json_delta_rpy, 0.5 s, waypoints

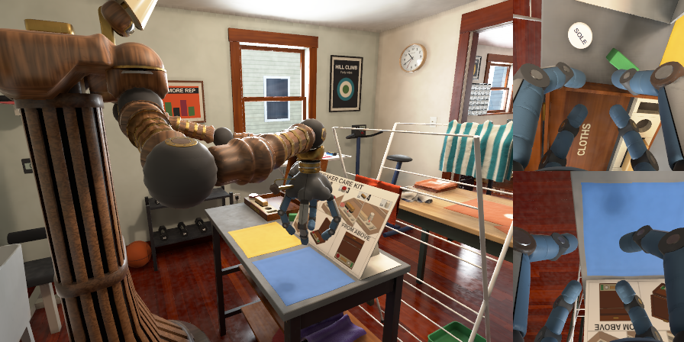R 465 -529 192, -1 0 -100, 78 63 -1, 75, tips 0 -48 179, 48 0 179, 0 47 179, -47 0 179. L 802 -65 108, -14 -10 -99, -61 -78 16, 51, tips 0 36 179, 35 0 179, 0 -35 179, -35 0 179. Base. Camera -6 -1088 539, 47 86 -22, 87 -49 -3

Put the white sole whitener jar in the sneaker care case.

{"right": {"position": {"x": -0.1, "y": 0.5, "z": 0.3}, "thumb": {"thumb_x": 0.0, "thumb_y": -0.2, "thumb_z": 0.1}, "index": {"index_x": 0.3, "index_y": 0.0, "index_z": 0.1}, "middle": {"middle_x": 0.0, "middle_y": 0.3, "middle_z": 0.1}, "ring": {"ring_x": -0.3, "ring_y": 0.0, "ring_z": 0.1}}, "left": {"position": {"x": 28.2, "y": -42.8, "z": -3.9}, "rotation": {"roll": -1.1, "pitch": 0.8, "yaw": 2.7}, "thumb": {"thumb_x": 0.0, "thumb_y": 0.1, "thumb_z": 0.5}, "index": {"index_x": 0.7, "index_y": 0.2, "index_z": 0.2}, "middle": {"middle_x": 0.0, "middle_y": -0.8, "middle_z": 0.2}, "ring": {"ring_x": -0.8, "ring_y": 0.0, "ring_z": 0.2}}, "base": {"forward": 0.0, "left": 0.1, "turn_left": 0.0}}
